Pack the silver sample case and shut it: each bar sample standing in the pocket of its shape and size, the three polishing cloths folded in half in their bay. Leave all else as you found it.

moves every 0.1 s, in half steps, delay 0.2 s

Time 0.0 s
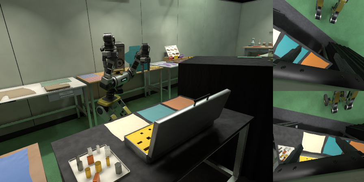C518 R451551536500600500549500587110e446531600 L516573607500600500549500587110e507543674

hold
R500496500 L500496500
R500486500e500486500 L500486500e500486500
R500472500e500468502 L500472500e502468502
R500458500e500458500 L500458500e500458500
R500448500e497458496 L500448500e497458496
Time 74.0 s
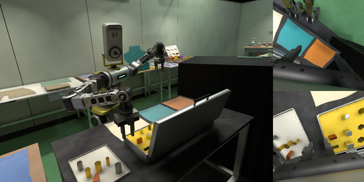C518 R481614415500600500587500549036e415571436 L544572583500600500553500585110e534538652

R416504466500518500500
R416504466500518500500
R416504466500520500500
R416504466500520502500
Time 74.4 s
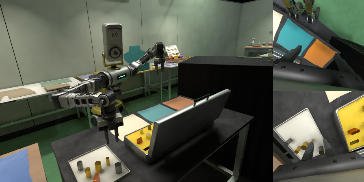C518 R463614408501600500593499536033e400569439 L545572583500600500553500585110e534538652

R416504466500518502500
R416504466500518500500
R416506466500518500500
R419510468500518500500
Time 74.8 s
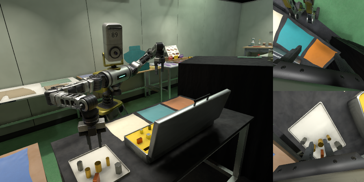C518 R444615400500600500597500523033e389566444 L545572583500600500553500585110e534538652

R440530477500514500500e478500511
R465550486500508500500
R487560492
R494558497
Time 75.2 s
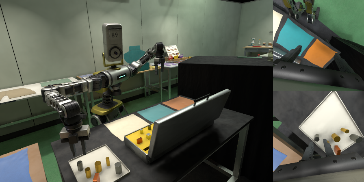C518 R430620394501600500599499511033e382564449 L544572583500600500553500585110e534538652

R500544500
R500530502
R500522502
R500514500
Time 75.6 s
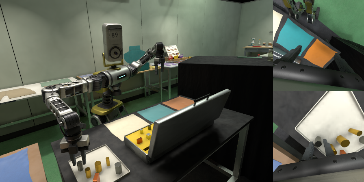C518 R428631394500600500599499511033e383565448 L545572583500600500553500585110e533538652

R502506498
hold
hold
hold
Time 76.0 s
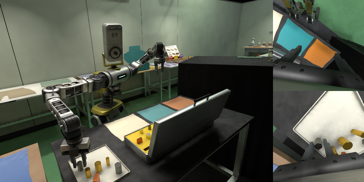C518 R428634394500600500599499511033e383565448 L545572583500600500553500585110e533538652

R500500500500500500481
hold
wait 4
R500482500500500500504
R500460500
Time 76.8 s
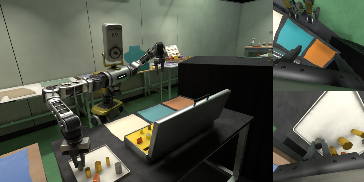C518 R428634394501600500599499511021e383565448 L545572583500600500553500585110e534538652

R500434500
R502418502
R507414505
R519420508
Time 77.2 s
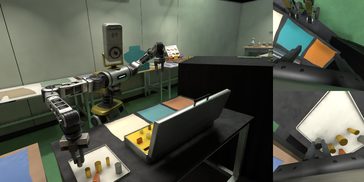C518 R428626394501600500599499511021e382564449 L545572583500600500553500585110e534538652

R542444519500494502500
R565470530500488502500
R578488538500486500500
R580496538500486500500
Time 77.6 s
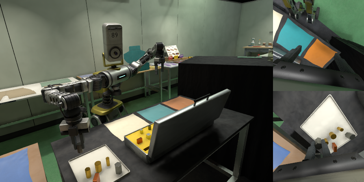C518 R433610396500600500599500512021e384564448 L544572583500600500553500585110e534538652

R580498538500486500500
R580500540502486498500
R580500540502488498500
R580500540500488500500e551508476
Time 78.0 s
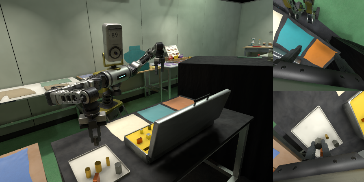C518 R452608405500600500597500524021e393567442 L545572583500600500553500585110e533538652

R580500538500486500500e555506478
R580500538500486500500e555504480
R580500538500486500500
R580498538500486498500
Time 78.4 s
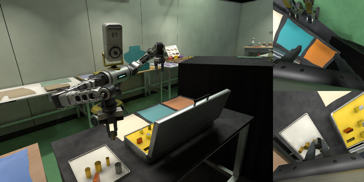C518 R469608414500600500594500533021e405569438 L545572583500600500553500585110e534538652

R580498538500488498500
R578500540500488500500
R580500540500486500500
R580500538500486500500
